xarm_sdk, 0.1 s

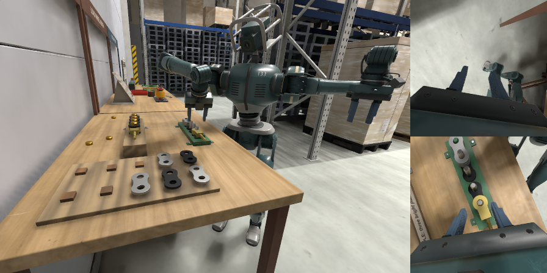R 402 -153 107, -37 -24 -90, -56 83 0, 55. L 302 447 164, 0 -1 -100, 20 -98 1, 48. Base. Camera 1123 205 307, -86 -38 -33, -41 91 4
right.set_servo_cartesian([401.6, -153.1, 107.1, 179.7, -26.1, -146.1])
right.set_gripper_position(429)
left.set_servo_cartesian([301.7, 447.4, 164.2, 179.4, 0.2, 11.6])
left.set_gripper_position(373)
base.move(0.0, 0.0, 0.0)

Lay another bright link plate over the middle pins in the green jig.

right.set_servo_cartesian([397.5, -162.1, 109.2, 179.3, -25.1, -155.0])
left.set_servo_cartesian([301.4, 447.8, 164.5, 179.4, 0.2, 11.6])
base.move(0.0, -0.2, 0.0)
